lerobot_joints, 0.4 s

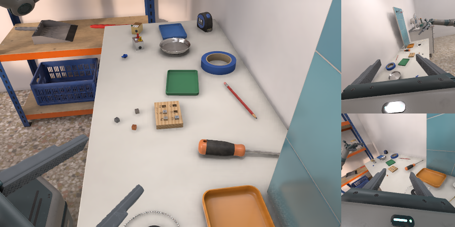R joints 11 58 7 102 -65 63 -26, 599 -389 191, 52 79 -31, 68 -61 -42, 86. L joints 21 49 16 93 -62 81 -64, 599 417 263, 45 -88 -14, -89 -43 -18, 128. Torso joints 619. Camera 660 -626 473, 8 76 -64, 99 -12 -2
{"right_j1.pos": 10.6, "right_j2.pos": 58.0, "right_j3.pos": 6.6, "right_j4.pos": 101.8, "right_j5.pos": -65.1, "right_j6.pos": 63.0, "right_j7.pos": -26.3, "right_grip.pos": 67, "left_j1.pos": 21.0, "left_j2.pos": 48.8, "left_j3.pos": 16.4, "left_j4.pos": 92.5, "left_j5.pos": -62.1, "left_j6.pos": 81.3, "left_j7.pos": -63.6, "left_grip.pos": 100, "t1.pos": 619.3}

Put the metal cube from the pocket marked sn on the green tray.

{"right_j1.pos": 21.1, "right_j2.pos": 60.9, "right_j3.pos": -9.8, "right_j4.pos": 112.1, "right_j5.pos": -86.1, "right_j6.pos": 55.9, "right_j7.pos": -0.3, "right_grip.pos": 12, "left_j1.pos": 21.1, "left_j2.pos": 48.8, "left_j3.pos": 16.3, "left_j4.pos": 92.5, "left_j5.pos": -62.1, "left_j6.pos": 81.3, "left_j7.pos": -63.6, "left_grip.pos": 100, "t1.pos": 619.3}
